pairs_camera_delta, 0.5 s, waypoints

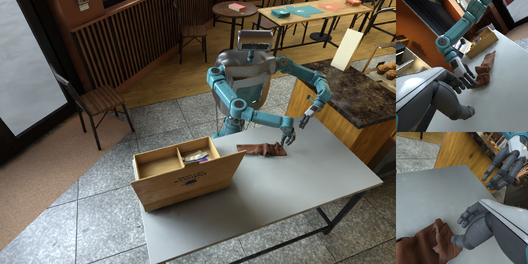R 547 71 1483, -14 76 64, 87 -22 44, 29, tips 15 25 124, 21 69 125, 4 69 125. L 666 -44 1492, -20 83 51, 66 -27 70, 45, tips 15 -17 124, 21 -77 125, 4 -77 125. Base. Camera 1162, -2 -71 -70

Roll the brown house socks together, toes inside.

R: position x=+2 y=+1 z=+5 rotation rx=-0.1 ry=+1.3 rz=+1.2 grip=+1 thumb thumb_x=+0 thumb_y=+0 thumb_z=+0 index index_x=+0 index_y=+0 index_z=+0 middle middle_x=+0 middle_y=+0 middle_z=+0 | L: position x=-1 y=-1 z=+0 rotation rx=+0.2 ry=+0.5 rz=+0.0 grip=+1 thumb thumb_x=+0 thumb_y=+1 thumb_z=+0 index index_x=+0 index_y=+0 index_z=+0 middle middle_x=+0 middle_y=+0 middle_z=+0 | base forward=+0 left=+0 turn_left=+0.0
